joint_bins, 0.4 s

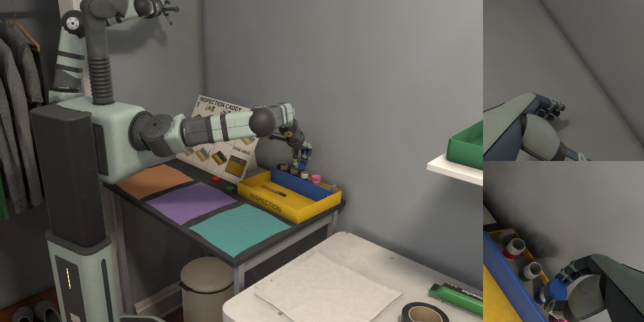R joints 124 69 48 91 47 8 -61, 551 -448 115, 3 -1 -100, 99 -16 3, 26, tips 13 19 104, 20 58 105, 5 58 105, -8 36 47. L joints 169 2 51 78 76 8 9, 546 137 630, 79 18 -58, -44 -49 -75, 80, tips 12 7 104, 18 -85 106, 3 -86 105, -11 -86 102. Torso joints 733. Base. Camera -872 -1075 757, 79 49 -38, 53 -85 0

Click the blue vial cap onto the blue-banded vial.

115 121 125 110 111 120 123 36 128 128 128 128 128 128 128 128 128 128 128 128 128 128 128 128 128 128 128 252 128 128 128 128 128 128 128 128 128 128 128 128 128 128 128 128
